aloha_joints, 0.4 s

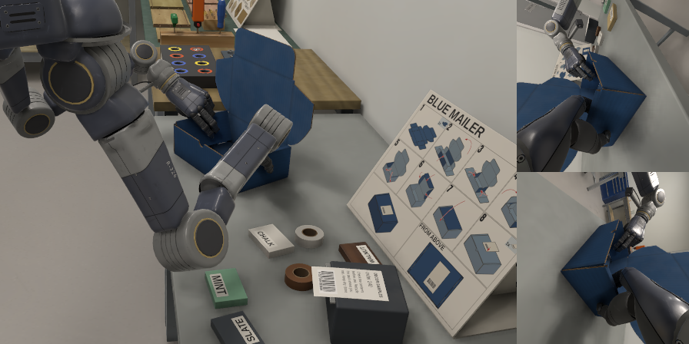R joints 52 34 -67 92 59 -59 -80, 548 -123 43, 58 1 -82, 8 99 7, 5, tips 13 40 123, 23 60 124, 6 61 124, -10 43 56, -22 42 51. L joints 35 32 -41 81 65 -73 -101, 569 122 45, 57 -15 -81, 11 99 -11, 18, tips 16 -40 123, 23 -75 125, 6 -71 124, -10 -45 57, -22 -42 51. Torso joints 552. Base. Camera -312 -978 649, 62 64 -45, 74 -67 7
[0.611, 0.567, -0.707, 1.411, 1.141, -1.271, -1.764, 0.19, 0.016, -0.040, 0.123, 0.023, -0.075, 0.125, 0.006, -0.071, 0.124, -0.010, -0.045, 0.057, -0.022, -0.042, 0.051, 0.901, 0.598, -1.170, 1.613, 1.036, -1.032, -1.399, 0.05, 0.013, 0.040, 0.123, 0.023, 0.060, 0.124, 0.006, 0.061, 0.124, -0.010, 0.043, 0.056, -0.022, 0.042, 0.051, 0.552, 0.000, 0.000, 0.000]

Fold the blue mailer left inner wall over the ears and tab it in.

[0.577, 0.548, -0.762, 1.473, 0.923, -1.219, -1.604, 0.00, 0.018, -0.065, 0.111, 0.022, -0.064, 0.123, 0.006, -0.063, 0.121, -0.010, -0.044, 0.056, -0.021, -0.041, 0.052, 0.895, 0.602, -1.167, 1.604, 1.041, -1.031, -1.399, 0.00, 0.015, 0.052, 0.119, 0.023, 0.056, 0.123, 0.006, 0.055, 0.122, -0.010, 0.043, 0.056, -0.021, 0.042, 0.051, 0.551, 0.000, 0.000, 0.000]
